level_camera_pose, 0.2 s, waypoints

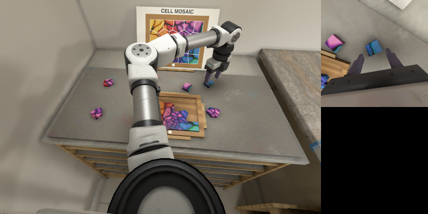R 254 486 540, 0 100 0, 82 0 57, 63. Base. Head 5 53. Camera 547, 0 80 60, 100 0 0
R564621385500600500582500557063 B500500500 E500500

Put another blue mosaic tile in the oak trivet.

R564622385500600500583500556063 E499500
